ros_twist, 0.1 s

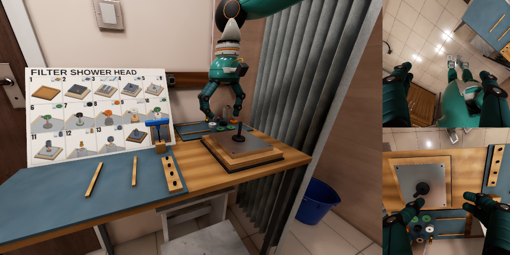R 338 -434 140, 0 2 -100, 53 85 1, 73, tips 0 -51 146, 12 39 141, -12 39 141. L 342 184 389, 0 0 -100, 0 -100 0, 126, tips 0 75 145, 12 -74 147, -12 -74 147. Base. Head -52 22. Camera 165 -72 251, 58 -73 -37, -78 -62 0

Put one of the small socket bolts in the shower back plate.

right_twist: {linear: {x: 0.053, y: 0.070, z: -0.050}, angular: {x: -0.02, y: -0.02, z: -0.03}}
right_gripper: {position: 0.054}
right_thumb: {thumb_x: 0.000, thumb_y: 0.026, thumb_z: -0.030}
right_index: {index_x: 0.000, index_y: -0.035, index_z: -0.003}
right_middle: {middle_x: 0.000, middle_y: -0.031, middle_z: -0.003}
left_twist: {linear: {x: 0.000, y: 0.000, z: 0.000}, angular: {x: 0.00, y: 0.00, z: 0.00}}
left_gripper: {position: 0.126}
left_thumb: {thumb_x: 0.000, thumb_y: 0.000, thumb_z: 0.000}
left_index: {index_x: 0.000, index_y: 0.000, index_z: 0.000}
left_middle: {middle_x: 0.000, middle_y: 0.000, middle_z: 0.000}
cmd_vel: {linear: {x: 0.000, y: 0.000}, angular: {z: 0.00}}
head: {pan: 0.00, tilt: 0.00}
